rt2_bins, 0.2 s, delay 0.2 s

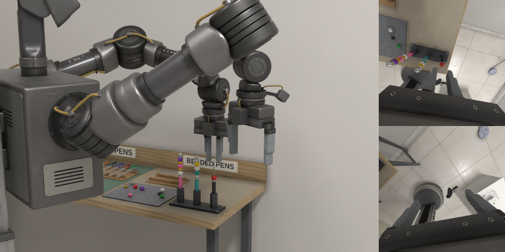R 428 -347 278, 0 0 -100, 0 -100 0, 110. L 593 -1 166, 0 0 -100, 43 -90 0, 23. Camera -478 -1349 640, 58 79 -21, 81 -59 -1

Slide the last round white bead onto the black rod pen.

0 128 128 128 128 128 128 0 128 157 111 128 128 128 202
